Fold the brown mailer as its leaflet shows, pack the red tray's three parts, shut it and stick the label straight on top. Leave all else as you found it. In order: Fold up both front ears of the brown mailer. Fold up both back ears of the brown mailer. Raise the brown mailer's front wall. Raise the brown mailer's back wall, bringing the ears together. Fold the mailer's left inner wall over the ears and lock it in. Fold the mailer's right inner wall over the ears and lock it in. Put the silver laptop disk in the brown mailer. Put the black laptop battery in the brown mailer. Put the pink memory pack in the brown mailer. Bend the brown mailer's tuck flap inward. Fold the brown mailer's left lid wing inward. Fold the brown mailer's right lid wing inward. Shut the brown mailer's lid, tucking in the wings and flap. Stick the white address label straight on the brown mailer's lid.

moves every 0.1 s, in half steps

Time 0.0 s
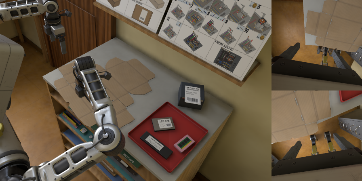C546 R464696412500600500561500421110e490657347 L418681489500600500561500421110e352635460

hold
R500494500 L500494500
R500480500e500482500 L500480500e500482500
R500468500e500466500 L500466500e498464501
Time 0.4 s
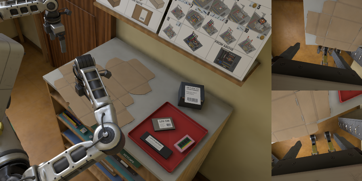C546 R464693412500600500561500421110e490656347 L418678489500600500561500421110e352633460

R500466500e502462499 L500464500e498460501
R500476500e500474500 L500478500e500474500
L500492500
L500498500
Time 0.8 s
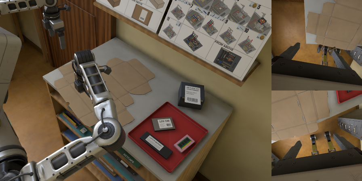C546 R464689412500600500561500421110e490650347 L418674489500600500561500421110e352627460

hold
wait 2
B500500498
B500500490
B500500477
